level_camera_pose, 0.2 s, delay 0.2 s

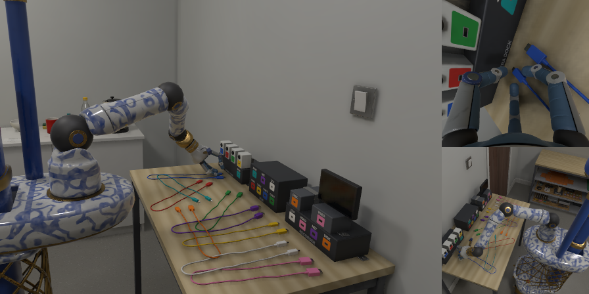R 7 529 1482, 71 70 11, -69 71 -12, 30, tips 0 -24 146, 21 9 146, -20 9 145. Base. Camera 547, 1 27 96, 100 -4 0
R502632620571570511431571488030t500500500i500500500m500500500 B500500500

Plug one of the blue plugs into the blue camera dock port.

R502633620571570511431572489035i501506502m498507502
